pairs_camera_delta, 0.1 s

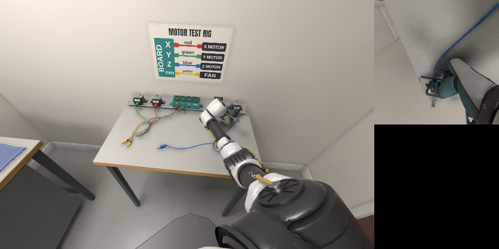R 284 -66 889, 74 -38 56, -10 75 65, 8, tips 16 30 124, 16 64 126, 6 43 72, -10 41 63, -22 40 57. Base. Head -34 45. Camera 631, 2 -69 -72

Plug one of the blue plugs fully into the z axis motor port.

position x=+1 y=+9 z=-6 rotation rx=+2.4 ry=-5.9 rz=+7.1 thumb thumb_x=+0 thumb_y=+0 thumb_z=+0 index index_x=+0 index_y=+0 index_z=+0 middle middle_x=+0 middle_y=+0 middle_z=+2 ring ring_x=+0 ring_y=+0 ring_z=+2 little little_x=+0 little_y=+0 little_z=+1 | base forward=+0 left=+0 turn_left=+0.0
